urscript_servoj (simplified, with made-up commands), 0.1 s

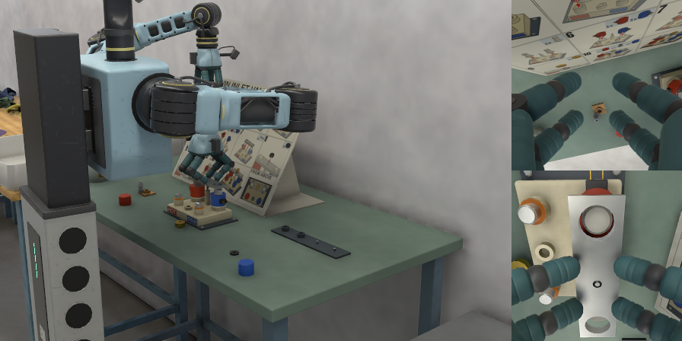R joints 84 5 -93 112 -96 89 -80, 281 66 853, -1 -1 -100, 99 13 -1, 21, tips 19 -18 108, 19 19 108, -19 19 108, -19 -18 108. L joints 114 69 -90 114 -73 106 -52, 402 284 1033, 0 0 -100, -17 -99 0, 24, tips 19 20 131, 19 -20 131, -19 -19 131, -19 19 131. Torso joints 623. Base. Camera -462 -1439 1354, 49 83 -27, 86 -51 -1
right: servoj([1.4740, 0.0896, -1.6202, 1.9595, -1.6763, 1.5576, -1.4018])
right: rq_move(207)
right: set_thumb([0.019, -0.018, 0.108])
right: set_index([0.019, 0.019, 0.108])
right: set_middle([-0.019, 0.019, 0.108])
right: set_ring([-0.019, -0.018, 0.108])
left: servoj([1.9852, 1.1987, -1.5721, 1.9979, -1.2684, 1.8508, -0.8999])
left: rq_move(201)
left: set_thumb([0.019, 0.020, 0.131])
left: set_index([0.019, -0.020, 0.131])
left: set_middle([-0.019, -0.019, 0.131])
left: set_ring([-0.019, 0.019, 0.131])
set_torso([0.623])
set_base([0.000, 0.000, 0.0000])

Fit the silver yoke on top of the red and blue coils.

right: servoj([1.4592, 0.0898, -1.6425, 1.9540, -1.6995, 1.5400, -1.4050])
right: rq_move(241)
right: set_thumb([0.019, -0.008, 0.101])
right: set_index([0.019, 0.002, 0.095])
right: set_middle([-0.019, 0.002, 0.095])
right: set_ring([-0.019, -0.002, 0.096])
left: rq_move(200)
left: set_thumb([0.019, 0.020, 0.132])
